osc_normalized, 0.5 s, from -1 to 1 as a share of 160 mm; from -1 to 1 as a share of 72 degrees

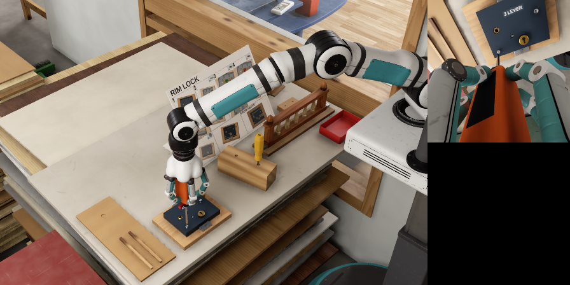R 408 618 189, 0 0 -100, -97 -23 0, 40, tips 0 -28 146, 26 -9 146, 16 23 146, -16 23 146, -25 -8 146. Base. Camera -427 1341 1303, 54 -54 -64, -71 -71 0

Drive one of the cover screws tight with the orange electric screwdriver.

[0.016, -0.013, -0.037, 0.008, 0.011, 0.000, 0.68, 0.000, 0.000, 0.000, 0.000, 0.000, 0.000, 0.000, 0.000, 0.000, 0.000, 0.000, 0.000, 0.000, 0.000, 0.000, 0.000, 0.000, 0.000]
